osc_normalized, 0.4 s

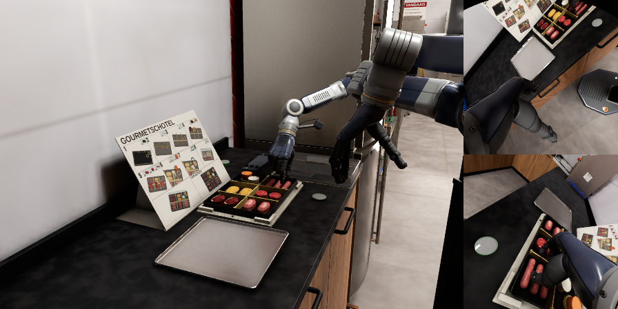R 375 -311 65, 0 0 -100, 50 87 0, 29, tips 15 17 124, 15 77 126, 6 44 74, -10 40 66, -21 39 60. L 303 185 272, -30 22 -93, -76 53 37, 96, tips 15 12 123, 21 -106 124, 4 -106 125, -13 -107 122, -28 -104 102. Base. Camera 624 888 549, -5 -95 -31, -100 7 -3

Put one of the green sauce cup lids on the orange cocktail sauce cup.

[-0.346, 0.203, -0.012, 0.008, -0.004, 0.674, 0.40, 0.000, 0.000, 0.000, 0.000, 0.000, 0.000, 0.000, 0.000, 0.000, 0.000, 0.000, 0.000, 0.000, 0.000, 0.000, 0.000, 0.000, 0.000, 0.000, 0.000, 0.000, -1.00, 0.000, 0.000, 0.000, 0.000, 0.000, 0.000, 0.000, 0.000, 0.000, 0.000, 0.000, 0.000, 0.000, 0.000, 0.000, 0.000, 0.000, 0.000]
